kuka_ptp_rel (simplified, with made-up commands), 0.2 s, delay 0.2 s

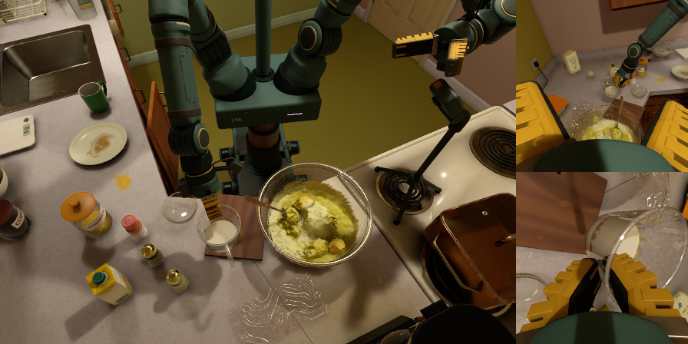R joints -22 29 -30 111 17 16 53, 594 -204 175, 44 13 -89, 86 24 46, 3. L joints 26 2 6 104 66 81 50, 490 229 488, 35 -93 -12, -90 -30 -30, 87. Torso joints 190. Camera 941 -129 836, -56 6 -83, 12 99 -1

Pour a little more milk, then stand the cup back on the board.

R: PTP_REL {A1 -13.50, A2 3.07, A3 -9.28, A4 -1.31, A5 -8.43, A6 3.88, A7 13.02}
R: GRIP(0.3)
L: PTP_REL {A1 -0.05, A2 0.01, A3 0.04, A4 -0.18, A5 -0.02, A6 -0.02, A7 0.22}
SET_torso({t1 -1.2})
